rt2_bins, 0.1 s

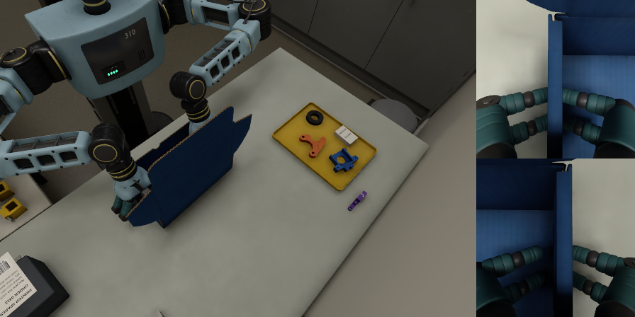R 500 -205 6, 38 -2 -92, 7 -100 5, 26, tips 19 -21 109, 19 21 109, -19 21 109, -19 -21 109. L 487 33 10, 40 3 -92, 7 -100 -1, 3, tips 19 9 107, 19 -10 108, -19 -10 107, -19 10 108. Base. Camera 830 -255 739, -34 38 -86, 68 73 6

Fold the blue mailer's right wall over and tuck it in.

0 128 128 128 128 128 128 194 128 128 128 128 128 128 128 128 128 128 128 128 128 128 128 128 128 128 243 128 130 129 128 125 129 128 125 129 128 131 129 128 128 128
